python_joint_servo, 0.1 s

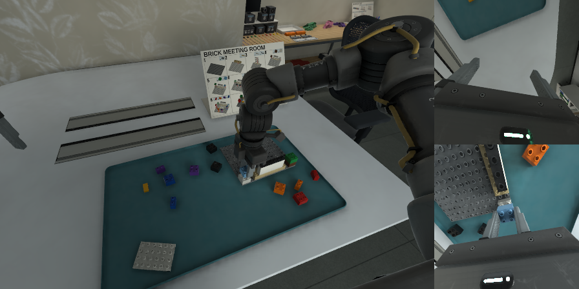R joints 105 28 -118 109 -67 7 71, 498 -214 73, -1 0 -100, -99 -14 1, 30. L joints 148 38 -132 116 -70 37 -138, 449 321 307, 0 0 -100, -90 43 0, 110. Torso joints 933. Base. Camera 129 -19 582, 69 -18 -70, -25 -97 0
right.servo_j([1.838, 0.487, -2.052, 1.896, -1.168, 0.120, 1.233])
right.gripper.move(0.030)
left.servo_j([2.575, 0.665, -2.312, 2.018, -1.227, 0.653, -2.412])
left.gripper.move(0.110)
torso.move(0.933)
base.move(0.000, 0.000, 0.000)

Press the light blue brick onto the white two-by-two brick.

right.servo_j([1.804, 0.487, -2.060, 1.882, -1.147, 0.081, 1.212])
right.gripper.move(0.000)
left.servo_j([2.576, 0.665, -2.311, 2.020, -1.226, 0.654, -2.409])
